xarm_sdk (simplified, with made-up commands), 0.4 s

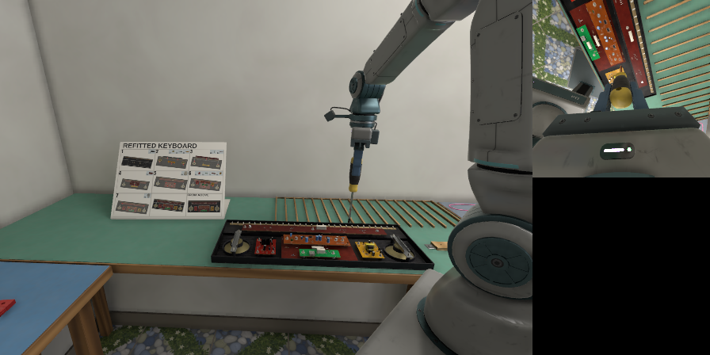R 402 -189 246, 1 0 -100, 51 -86 0, 32. Base. Camera 45 465 445, 71 -63 -30, -66 -75 1
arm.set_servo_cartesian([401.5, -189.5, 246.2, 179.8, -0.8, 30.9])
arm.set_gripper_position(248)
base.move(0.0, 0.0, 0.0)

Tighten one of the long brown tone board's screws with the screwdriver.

arm.set_servo_cartesian([413.5, -157.6, 235.1, 179.2, -0.5, 82.9])
arm.set_gripper_position(173)
